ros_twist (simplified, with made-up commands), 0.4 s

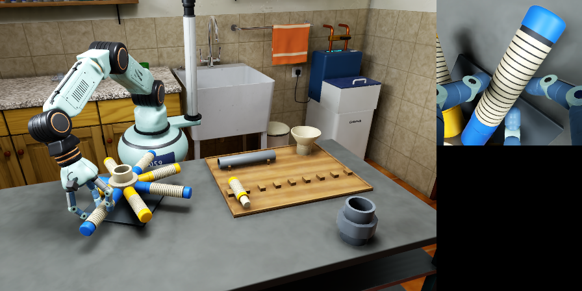R 605 -235 68, 19 29 -94, -50 -79 -35, 40, tips 0 -32 147, 21 15 145, -20 16 145. Base. Camera 1371 -153 594, -85 29 -44, 33 94 -2

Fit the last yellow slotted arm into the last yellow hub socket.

twist: {linear: {x: -0.010, y: -0.003, z: 0.103}, angular: {x: 0.00, y: 0.00, z: 0.10}}
gripper: {position: 0.056}
thumb: {thumb_x: 0.000, thumb_y: -0.008, thumb_z: -0.002}
index: {index_x: 0.020, index_y: 0.007, index_z: 0.003}
middle: {middle_x: -0.022, middle_y: 0.004, middle_z: 0.003}
cmd_vel: {linear: {x: 0.000, y: 0.000}, angular: {z: 0.000}}
